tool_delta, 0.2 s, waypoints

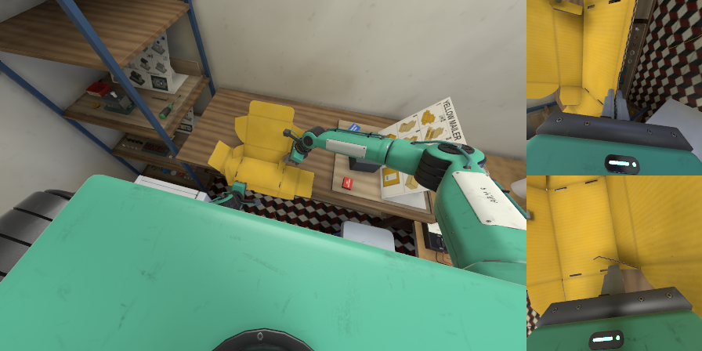R 111 708 471, -40 91 11, 27 0 96, 0. L -86 736 337, 18 70 69, -19 71 -68, 2. Base. Head 15 61. Camera 777, 0 88 48, 100 0 0

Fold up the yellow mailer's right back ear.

R510500496501500500500 L501500501499500500498 E500495
